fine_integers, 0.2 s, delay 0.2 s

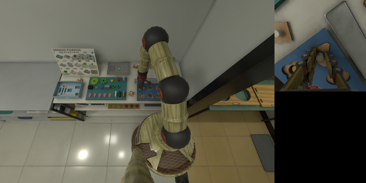R 536 49 856, 0 0 -100, 73 -68 1, 25. Base. Camera 38 182 1865, 41 -7 -91, -17 -99 0
53560,4899,85607,28767,12494,41,2462,0,0,0

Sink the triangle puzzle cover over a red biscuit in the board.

53523,4981,86076,28795,12501,65,2526,0,6,2
